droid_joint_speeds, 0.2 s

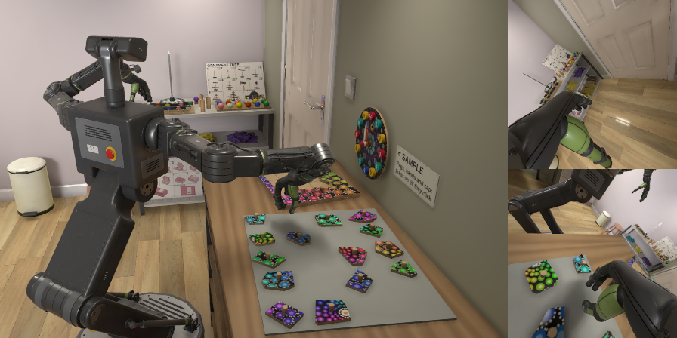R joints 81 123 -88 86 129 -99 -111, 119 -584 80, 0 0 -100, 26 97 0, 25, tips 15 27 124, 24 67 126, 6 67 126, -10 40 66, -21 39 59. L joints 88 67 -53 125 79 -99 53, 411 269 234, 0 0 -100, -100 0 0, 96, tips 15 12 123, 21 -106 124, 4 -106 125, -13 -107 122, -28 -104 102. Torso joints 366. Base. Camera -999 -1101 748, 80 45 -40, 49 -87 0

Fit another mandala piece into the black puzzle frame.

[-0.03, 0.55, -0.15, -0.16, -0.04, -0.23, -0.54, 0.73, 0.000, 0.000, 0.000, 0.000, 0.000, 0.000, 0.000, 0.000, 0.000, 0.000, 0.000, 0.000, 0.000, 0.000, 0.000, 0.00, 0.00, 0.00, 0.00, 0.00, 0.00, 0.00, 0.00, 0.000, 0.000, 0.000, 0.000, 0.000, 0.000, 0.000, 0.000, 0.000, 0.000, 0.000, 0.000, 0.000, 0.000, 0.000, 0.001, 0.000, 0.000, 0.00]
